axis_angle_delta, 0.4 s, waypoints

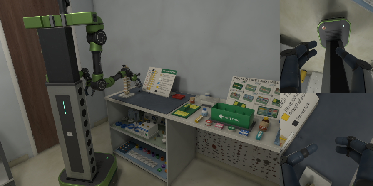R 452 -473 957, 14 -57 -81, -99 -6 -13, 36, tips 0 -27 129, 12 26 130, -12 27 131. L 299 39 907, -17 8 -98, -21 -98 -4, 44, tips 0 31 145, 12 -30 146, -12 -30 146. Base. Camera -1355 -899 1507, 92 23 -32, 22 -97 -6

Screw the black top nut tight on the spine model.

done
